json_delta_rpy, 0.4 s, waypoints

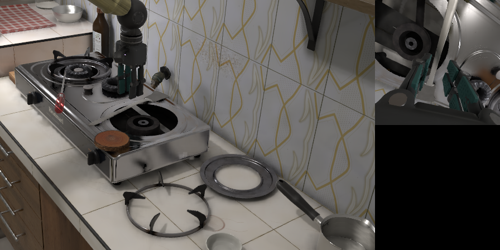R 862 -198 172, 0 0 -100, -9 100 0, 36. Camera -46 -1312 836, 64 61 -48, 72 -69 8

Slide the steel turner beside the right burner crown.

{"arm": {"position": {"x": -4.6, "y": -3.8, "z": -41.6}, "rotation": {"roll": -0.1, "pitch": -0.2, "yaw": 0.9}}}
